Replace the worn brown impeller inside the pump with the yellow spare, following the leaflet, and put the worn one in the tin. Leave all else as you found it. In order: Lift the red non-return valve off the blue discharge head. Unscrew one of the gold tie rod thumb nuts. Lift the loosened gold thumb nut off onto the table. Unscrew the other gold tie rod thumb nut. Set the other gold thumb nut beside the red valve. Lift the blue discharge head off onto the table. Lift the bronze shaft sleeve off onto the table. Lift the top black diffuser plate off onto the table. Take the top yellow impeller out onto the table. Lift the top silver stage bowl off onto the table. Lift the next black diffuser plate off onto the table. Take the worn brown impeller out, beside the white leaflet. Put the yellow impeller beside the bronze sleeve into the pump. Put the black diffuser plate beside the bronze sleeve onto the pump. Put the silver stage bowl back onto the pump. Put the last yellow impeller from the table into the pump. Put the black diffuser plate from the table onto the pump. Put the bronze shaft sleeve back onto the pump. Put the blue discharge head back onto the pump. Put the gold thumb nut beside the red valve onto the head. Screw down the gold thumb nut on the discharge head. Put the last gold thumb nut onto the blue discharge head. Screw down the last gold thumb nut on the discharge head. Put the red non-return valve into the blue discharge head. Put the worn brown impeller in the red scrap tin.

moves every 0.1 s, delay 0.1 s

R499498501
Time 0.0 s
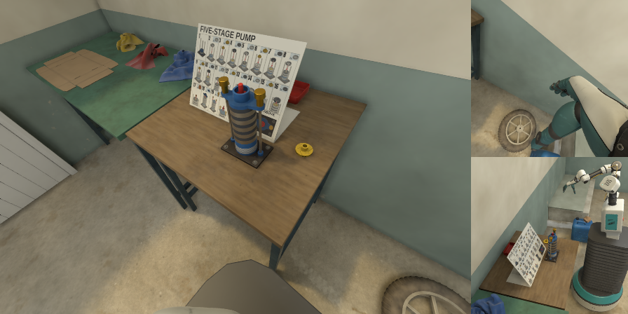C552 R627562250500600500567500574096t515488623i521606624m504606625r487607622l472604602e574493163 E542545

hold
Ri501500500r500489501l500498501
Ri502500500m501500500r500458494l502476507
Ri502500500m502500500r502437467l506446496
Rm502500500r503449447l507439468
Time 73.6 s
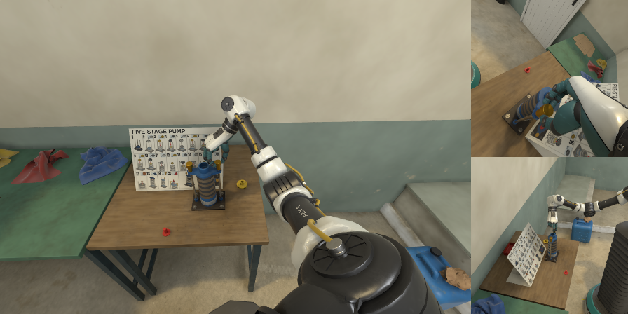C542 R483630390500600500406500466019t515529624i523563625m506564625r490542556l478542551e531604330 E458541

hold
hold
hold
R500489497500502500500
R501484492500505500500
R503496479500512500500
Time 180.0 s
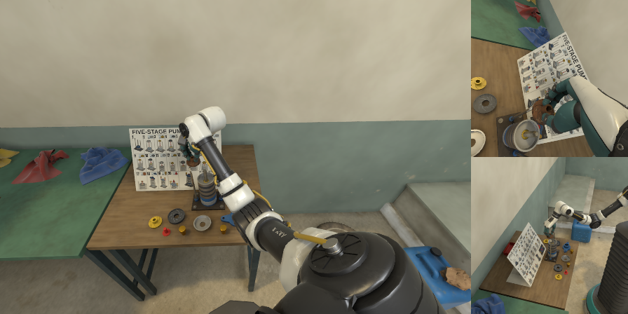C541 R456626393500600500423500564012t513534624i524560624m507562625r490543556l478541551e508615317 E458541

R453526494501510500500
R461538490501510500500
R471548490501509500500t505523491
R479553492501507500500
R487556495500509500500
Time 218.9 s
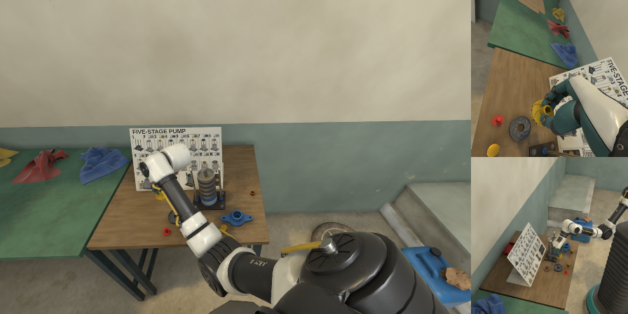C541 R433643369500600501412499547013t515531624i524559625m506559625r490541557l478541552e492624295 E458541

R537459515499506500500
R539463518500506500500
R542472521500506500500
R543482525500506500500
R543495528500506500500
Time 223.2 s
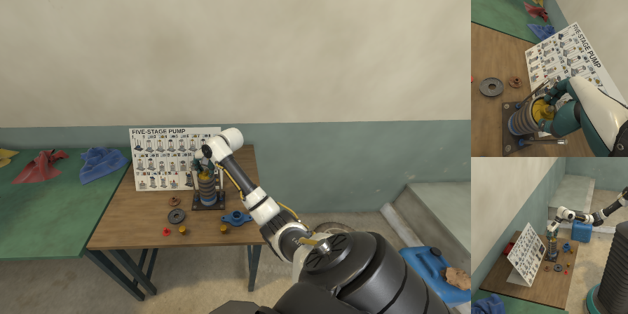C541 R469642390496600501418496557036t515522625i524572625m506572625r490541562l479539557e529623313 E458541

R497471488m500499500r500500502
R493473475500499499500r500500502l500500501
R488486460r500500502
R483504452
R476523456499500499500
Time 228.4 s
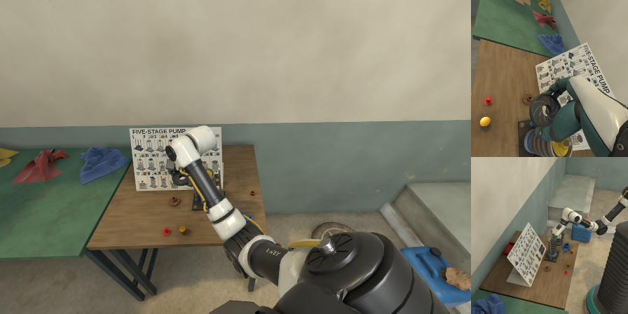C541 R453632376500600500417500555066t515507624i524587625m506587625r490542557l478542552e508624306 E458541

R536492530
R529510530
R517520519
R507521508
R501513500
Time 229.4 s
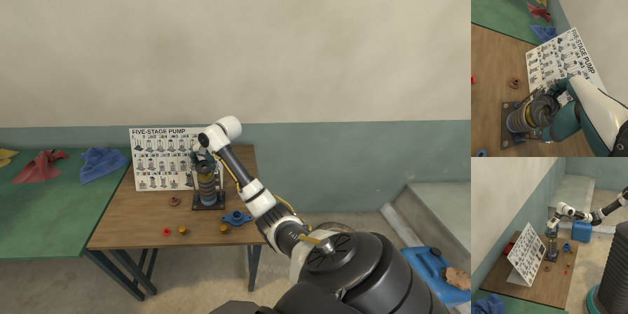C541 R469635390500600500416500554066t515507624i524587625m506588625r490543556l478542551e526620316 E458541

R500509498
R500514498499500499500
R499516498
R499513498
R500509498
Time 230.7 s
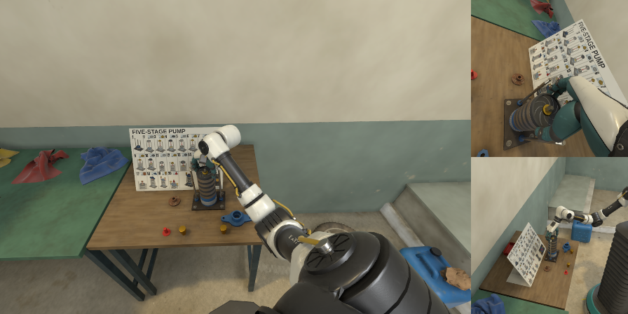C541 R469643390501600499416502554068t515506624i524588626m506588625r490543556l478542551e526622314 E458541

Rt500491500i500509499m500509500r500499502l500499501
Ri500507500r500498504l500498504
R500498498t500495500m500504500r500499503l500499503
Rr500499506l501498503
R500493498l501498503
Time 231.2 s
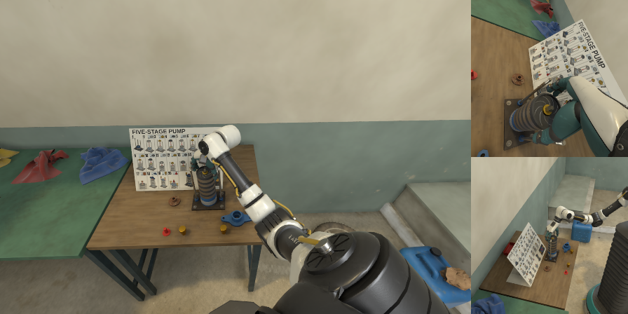C541 R469643390501600499416502554085t515497624i524597625m506596625r490541560l478540555e526622314 E458541

R500484499r500499505
R504473499r500500502l501500502
R511465499500502500500r500500502
R524469500500504500500l500501501
R539482501500505501500l500500501
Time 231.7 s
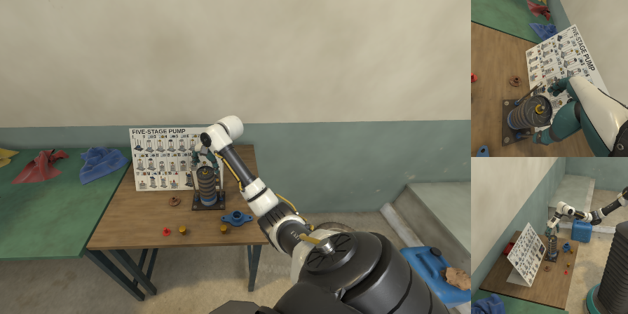C541 R472633390501600499417501556085t515497624i524597625m506596625r490540565l479538558e528619316 E458541

R548503503500505500500l500500501
R548520505500505500500l500500501
R543532507500506500500
R537538508501506500500
R534540508501506500500
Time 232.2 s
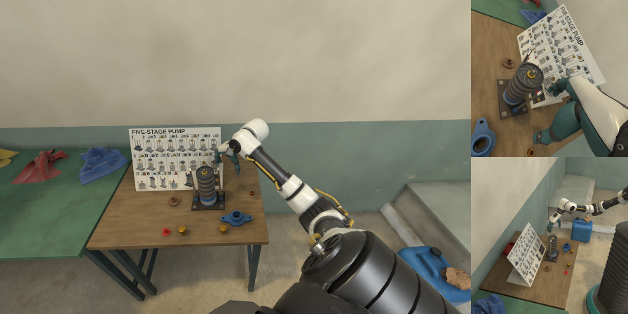C541 R494640393501600499423501564085t515497624i524597625m506596625r490540566l478539559e554614316 E458541

R533542508500506500500
R533543508500506500500
R532544508501507500500
R531545508501506500500
R529545507501506500500
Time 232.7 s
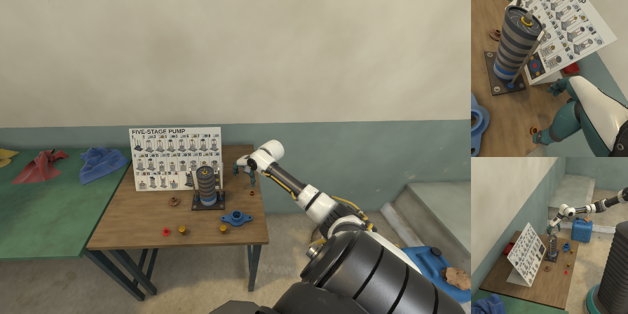C541 R511662397500600499430500572085t515497624i524597625m506596625r490540566l478539559e565613310 E458541

R523539506501504500500
R515530503501503500500
R507519501
hold
hold
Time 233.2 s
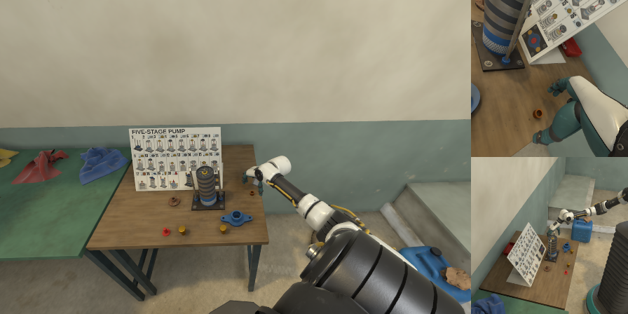C541 R519679400500600500434500575085t515497624i524597625m506596625r490540566l478539559e563617308 E458541

hold
hold
R499507500t500506500i500494500m500494500
R499516500t500512500i500488500m500488500
R499522500t500511500i500488500m500488500
R499519500t500511500i500489500m500488500
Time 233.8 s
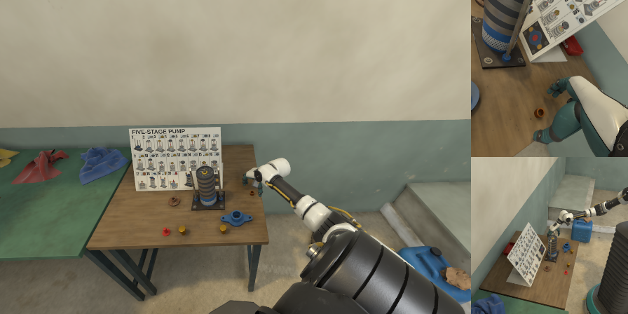C541 R519682400500600500434500575073t515502625i524591626m506591625r490540566l478539559e561618308 E458541

R499512499t500510500i500488500m500488500
Rt500510500i500488500m500488500
Rt500510500i500495500m500495500
Rt500504500i500498500m500498500
Rt500502499i500496499m500497499r500500499l501501499
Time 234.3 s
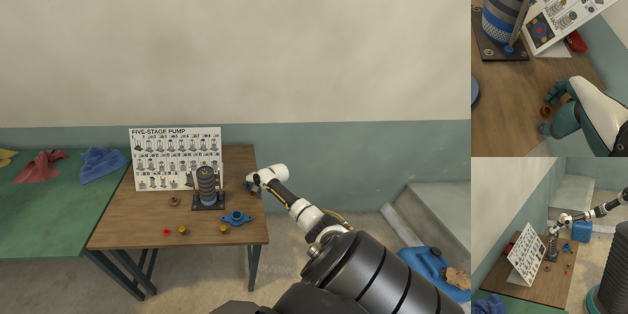C541 R519688400500600500434500575040t515518625i524573626m506573625r490540566l478539559e557620308 E458541

Rt500503500i500497500m500497500r500500501l501500500
Rt500504500m500498500r500500499
Rt500506500i500494500m500494500r500500501l500500501
Rt500512500i500488500m500488500
Rt500511500i500488500m500488500
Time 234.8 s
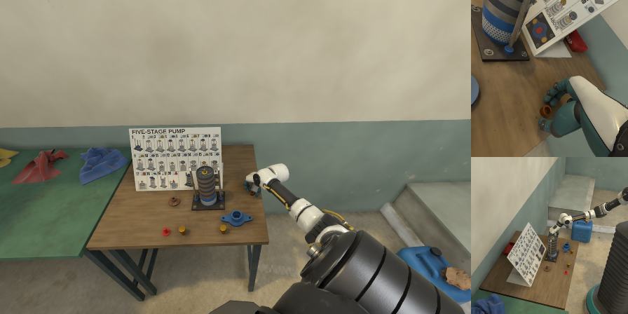C541 R519688400500600500434500575031t515524624i524569625m506569625r490540566l479539559e557620308 E458541

Rt500503500i500499500m500499500
Rt500504499i499498499m500499499r500500498l500500499
Rt501509497i499496498m500497498r500500497l500500497
R499495499t501508497l501500497
R499486499t501508498i499494499m500496499r500500497
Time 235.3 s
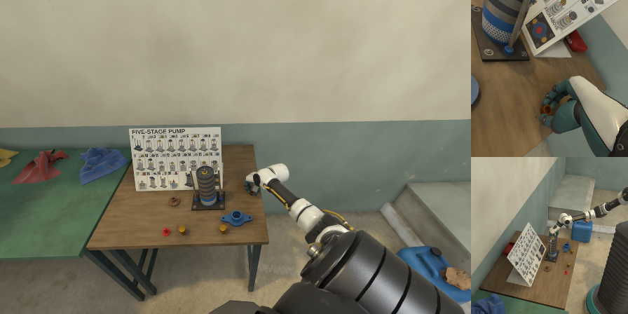C541 R519688400500600500434500575014t515532624i524562625m506561625r490540565l479539559e557620308 E458541

R497474499500499500500t500507498r500500497l501501497
R491461499500498500500r500500497
R483451499500497500500i499495498r500500497l500500498
R477447499500495500500r500500497l500500498
R472448498499494500500
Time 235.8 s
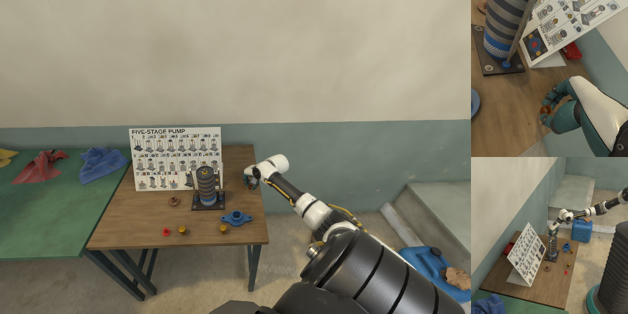C541 R516674400500600501432500574013t515532624i524561626m507560625r490540561l479540554e562616309 E458541

R470449499499494500500t501508498r500501497l500501498
R468450499500494500500
R467452499500495500500
R465453498500495500500r499501499l500501499
R464454496500494500500
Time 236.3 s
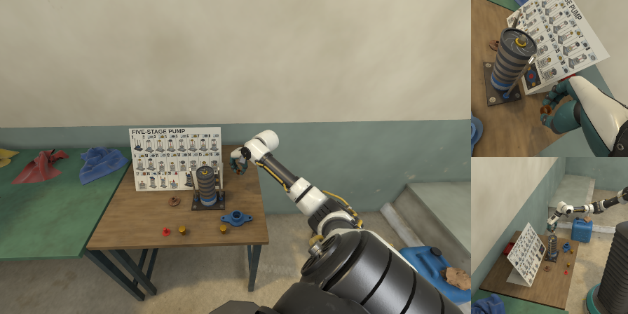C541 R502649400500600500425500567013t515532624i524561625m507560625r490541557l479541552e558613315 E458541

R462456494500494500500
R458462490500494500500r500502499
R455471486500495500500
R454487479500495500500
R458501477500495500500
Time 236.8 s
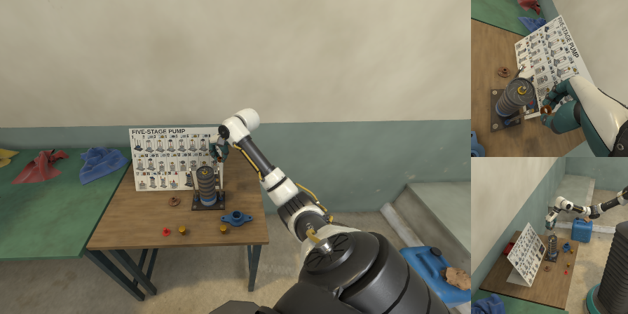C541 R482630397500600500419500559013t515532624i524561625m507560625r490543556l478542551e538614321 E458541

R470512481500496500500
R484514489
R495509495500499500500
R499503498
hold
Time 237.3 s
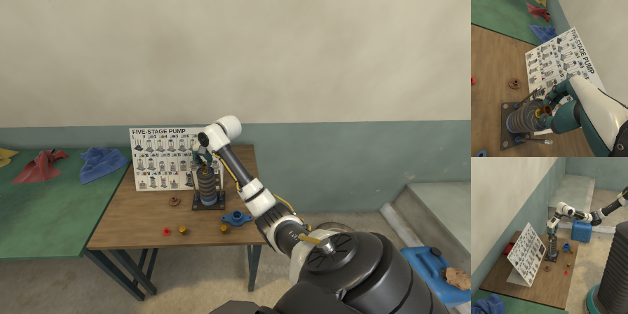C541 R469634390500600500416500554013t515532624i524561625m507560625r490543556l478542551e526620316 E458541

hold
R500499498
R501500498501500501500
R501506499
R501510499
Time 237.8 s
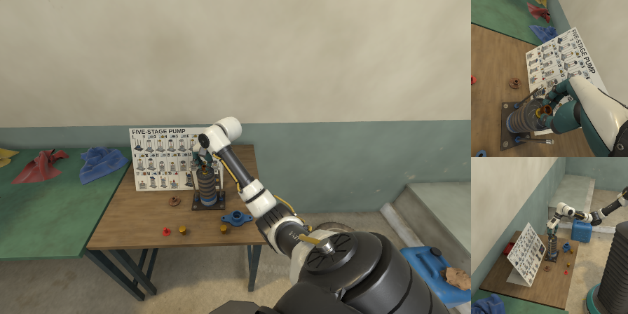C541 R469636390499600501416499554013t515532624i524561625m507560625r490543556l478542551e527620316 E458541

R500511499m499496498
R500508498
R500504498
hold
R500499499
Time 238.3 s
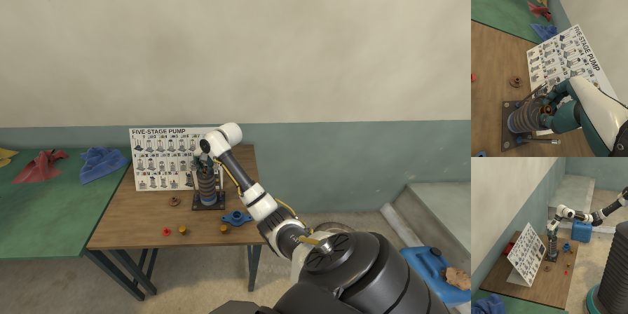C541 R469640390499600501416499554013t515532624i524560625m506559624r490543556l478542551e528621314 E458541

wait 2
Rt500504499i500498499m500498499
Rt499500500i500500501m500500501
Rt500498500i500502500m500502500
Rt500496500i500504500m500504500
Rt500490500i500511499m500511500r500499502l500499501
Ri500511500m500511500r500500504l500499504
Rt500494500i500507500r500499504l500499503
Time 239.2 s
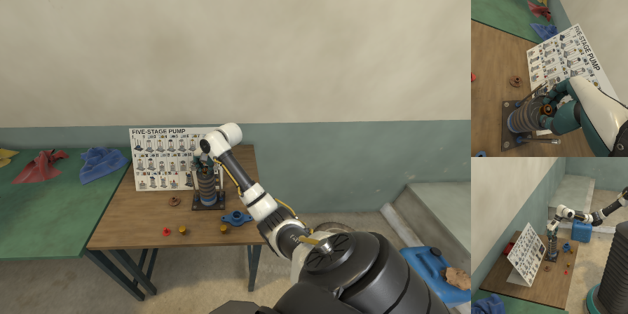C541 R469640390499600501416499554023t515527624i524566625m506564625r490543556l478541551e528621314 E458541

Rr500497504l501499505
Rr500497504l500500503
Rr500499504l500500503
R500493499r500501503
R500485499r500500502
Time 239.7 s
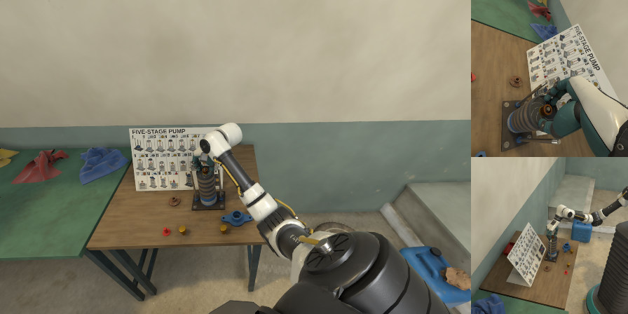C541 R469640390499600501416499554036t515521624i524573625m506572625r490540564l478540557e528621314 E458541

R506476494r500500502l501500501
R517472484
R530479476
R538492470l500499501
R538511469499501499500
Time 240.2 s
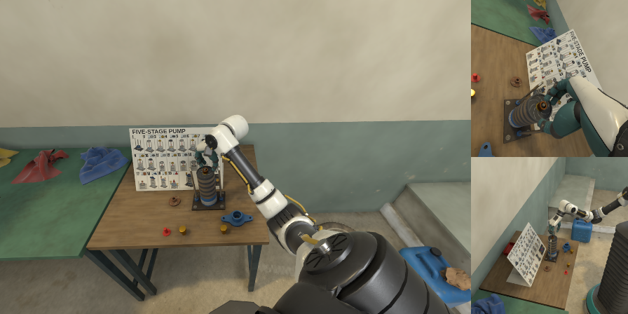C541 R476631385499600501416499554036t515521624i524573625m506572625r490540566l479540559e538620315 E458541

R534526471
R527537477
R523543481
R519547484
R518548485
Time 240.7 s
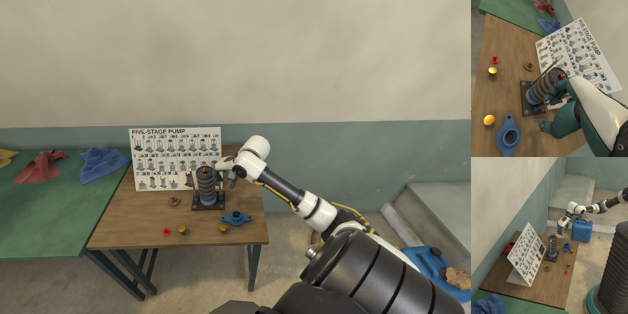C541 R491644373500600500417500555036t515521624i524573625m506572625r490540566l478539559e568615306 E458541

R517548486
R516548487
R512542490
R507533493500501500500
R503519497
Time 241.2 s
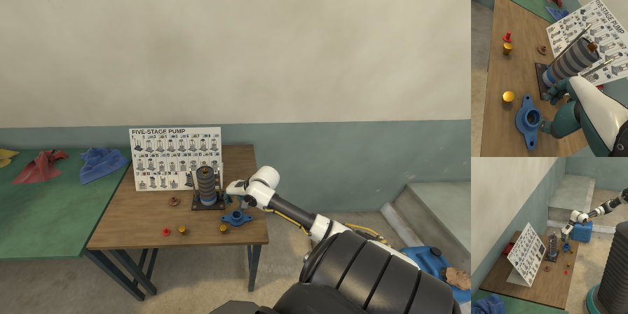C541 R500669366500600500417500555036t515521624i524573625m506572625r490540566l478539559e574619294 E458541

R500508498
hold
hold
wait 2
R499499500
R498499501
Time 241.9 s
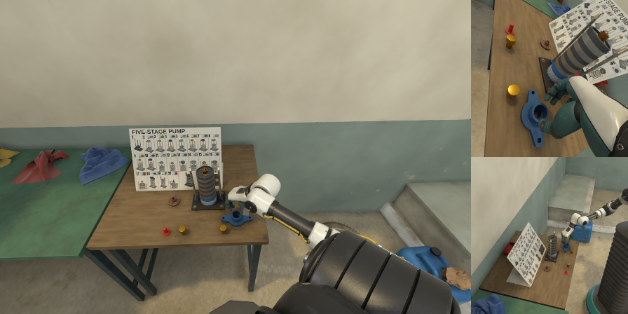C541 R501674366500600500417500556036t515521624i524573625m506572625r490540566l478539559e572621292 E458541

hold
hold
hold
R499507500t500489500i500511500m501511500
R498516500
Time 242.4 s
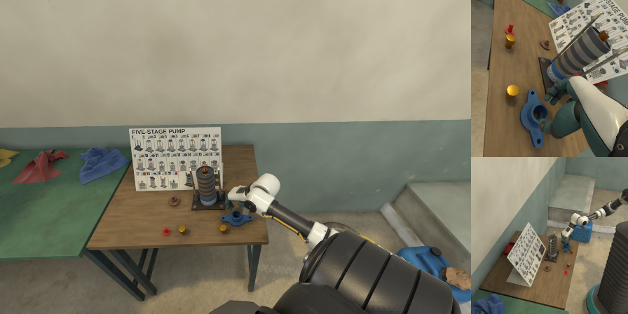C541 R500674366500600500417500556037t515521624i524573625m506573625r490540566l478539559e572621292 E458541

R498521500
R498519500m500503500
R499512500
hold
hold
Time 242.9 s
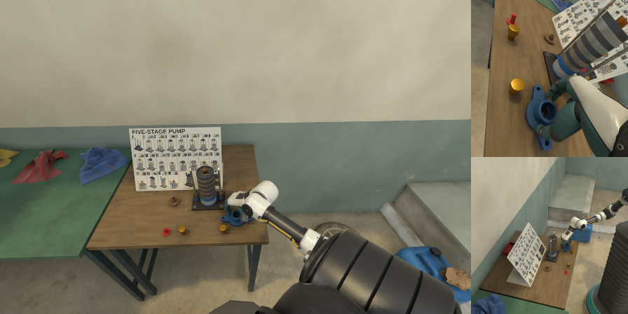C541 R500683366500600500417500556058t515511624i524584625m506583625r490540566l478539559e567626289 E458541

hold
Rt500513500i500488500m500489500
hold
Rt500512500i500488500m500489500
Rt500501500i500501500m500502500
Rt501507498i499499499m500500499r500500498l501500499
Rt501515496i499495498m500496498r500500497l501500497
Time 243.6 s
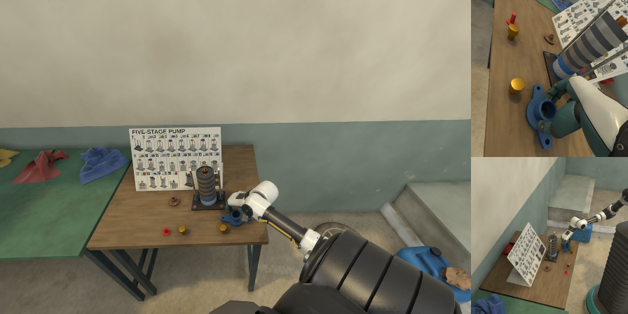C541 R500683366500600500417500556039t515520624i524574625m506575624r490540565l479539559e567626289 E458541

Rt502520495i499492498m500492498
Rt501518496r500500497l501500497
R499492500t501520496i499488499m499490498r500500497
R498482500i499488498l500500498
R495466501t501520495i499487498m499488497r500500497l500500498
R490450502m500489497l500500498
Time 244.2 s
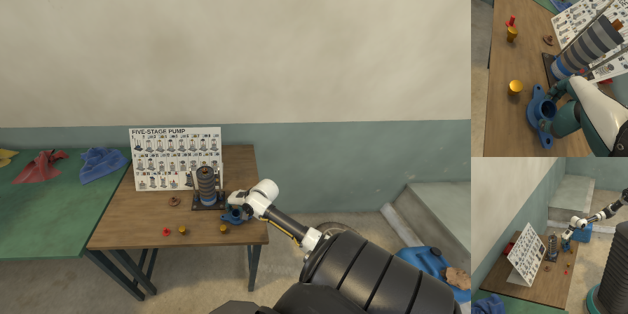C541 R500679366500600500417500556036t515522624i524573625m506573625r490540561l479539555e568625289 E458541

R485441504500499500500
R481438506t502522494r500501498l500501498
R479440508
R478442508
R476442509r499501499l500501499
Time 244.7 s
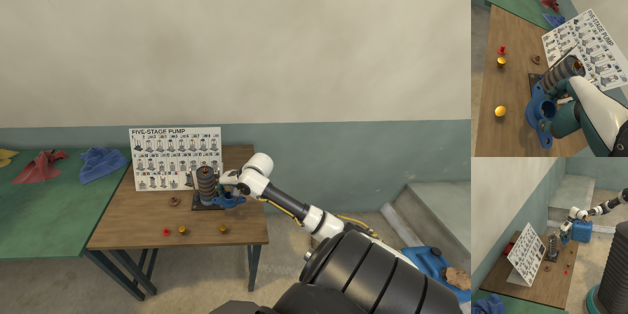C541 R492652369500600500417500555036t515522624i524572626m506573625r490541558l479540552e570618300 E458541

R474442510
R472445513
R471448517500499500500t502521495r500501499l500501499
R469459525
R467474535
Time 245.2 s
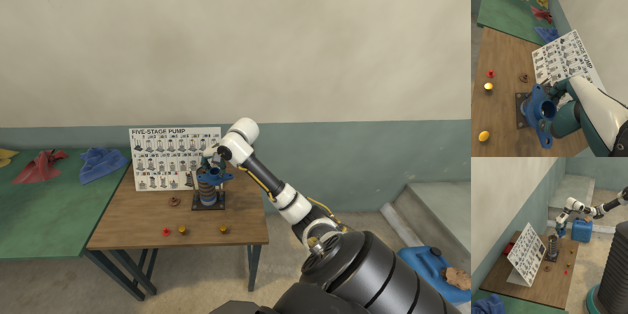C541 R479626377500600500416500555036t515522624i524572626m506573625r490542557l478542551e550619313 E458541

R471491535
R479503527
R489506515
R496502505
hold
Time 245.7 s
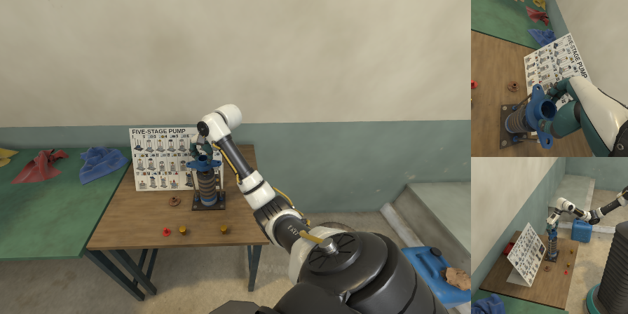C542 R469626390500600499416501554036t515521624i524572626m506573625r490542556l478542551e525616319 E458541

hold
R500497498
hold
R500498499501501501500
R501499498501502502500
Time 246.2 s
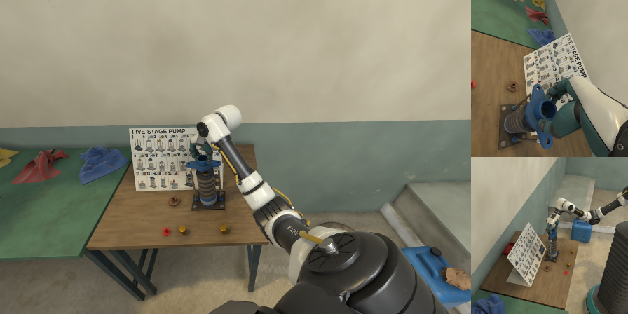C542 R469626390500600500416500555036t515521624i524572626m506573625r490542556l478542551e525617319 E458541

R502505498500502501500
R501511498
R500515498
R500515498
R500511499
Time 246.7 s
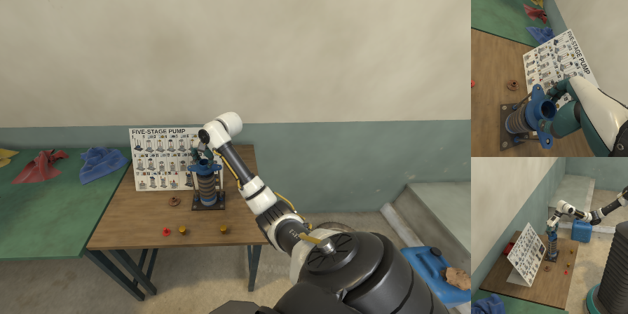C542 R469632390499600500417499556036t515521624i524572626m506573625r490542556l478542551e527619316 E458541

R500507498
hold
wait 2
R500499499t502516496i498491498m500492497r500501500
Rt501506499i499497499m500497499
Rt500499500i500501500m500501500r500499500
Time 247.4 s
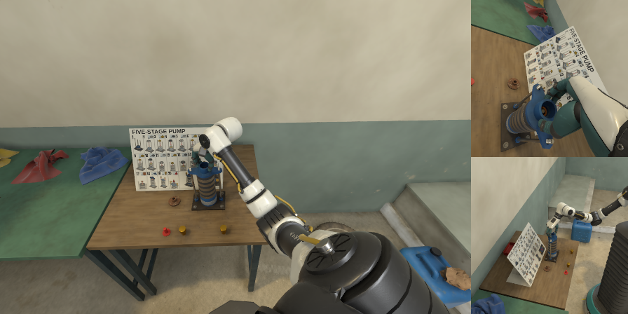C541 R469635390499600500417499556037t515521624i524572625m506573625r490543556l478542551e527620316 E458541

Rt500497500i501503500m500503500r500499500
Rt500495500i500505500m500505500
Rt500489500i500511500m500511500r500499504l500498504
Rt500491500i499508500m500508500l500499503
Rt500495500m500504500r500499507l501498505
Rl501499502
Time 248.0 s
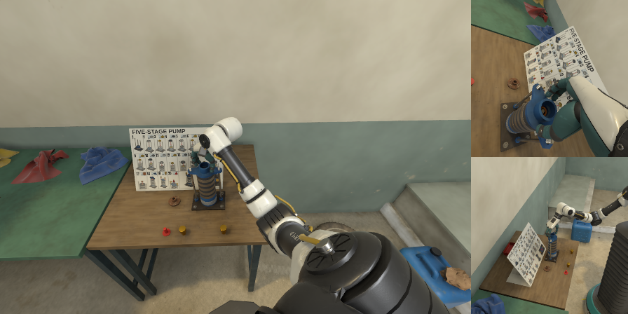C541 R469635390499600500417499556059t515510624i524583626m506584625r490541560l478541554e527620316 E458541

Rr500500504l500500502
R500497498r500500502l500500502
R500488498r500500502
R499479496
R493471486501498500500l500500502
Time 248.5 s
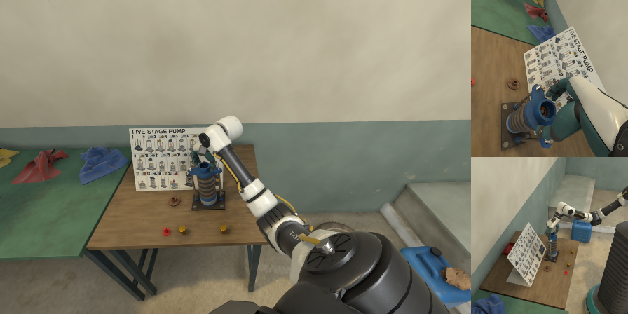C541 R469633390499600500417499556059t515510624i524583625m506583625r490540565l478540557e527620316 E458541

R486474473500495500500
R481493463500494500500
R479516460500495499500l501500501
R480535461500494499500
R480541465500493500500
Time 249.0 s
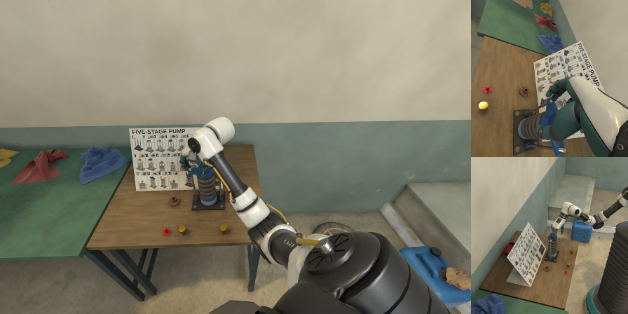C541 R461633374499600501413499549059t515510624i524583625m506583625r490540566l479540559e520626308 E458541

R482545468500493500500
R483546469500493500500
R484546470500493499500
R484546471500493499500
R484546472500494500500
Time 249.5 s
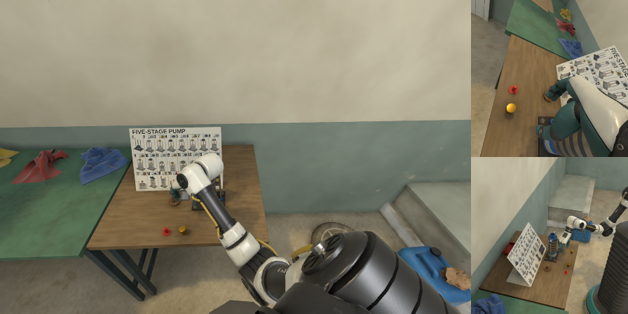C541 R453654361500600500408500539059t515510624i524583625m506583625r490540566l479540559e515633292 E458541

R486545474500494500500
R489536480
R493525487500498500500
R496513493
hold
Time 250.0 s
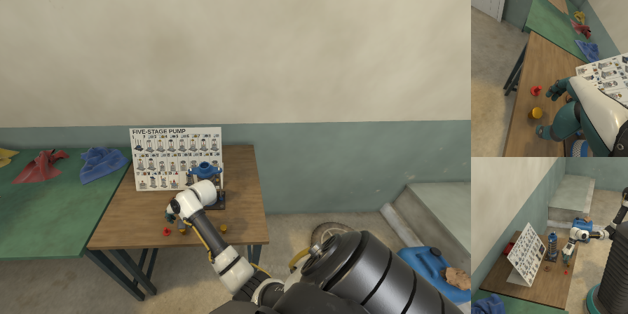C541 R448673351500600500405500532059t515510624i524583625m506583625r490540566l479540559e512637280 E458541

hold
R500498499
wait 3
R500498499
hold
hold
R500499499
hold
hold
R500507499t500512500i500489500m500489500
R499516498t500504500i500498500m500498500
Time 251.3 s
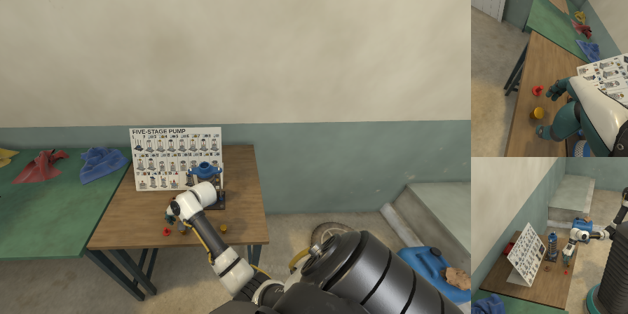C541 R447673351500600500405500532059t515510624i524583625m506583625r490540566l479540559e512637279 E458541

R500521498t500503500i500497500m500497500
R499519499t500503500i500495500m500495500
R500512499i500495500m500495500
Rt500504500i500495500m500495500
Rm500499500
